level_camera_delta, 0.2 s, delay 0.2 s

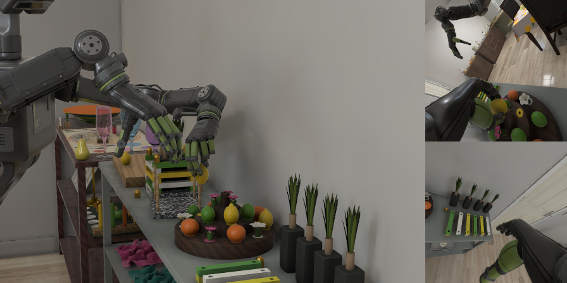R -123 262 1204, 0 100 0, 97 0 -24, 96, tips 15 -12 123, 21 106 124, 4 106 125, -13 107 122, -28 104 102. L -29 399 1627, 14 96 -26, 39 19 90, 28, tips 15 -26 124, 24 -68 125, 6 -69 125, -10 -43 56, -22 -42 51. Base. Camera 580, 0 19 98, 100 -1 0

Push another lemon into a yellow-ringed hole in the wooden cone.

R500499501500500500500 L503533484499504499485t501477493i498509498m499511496r500500499l500500500 B500500500
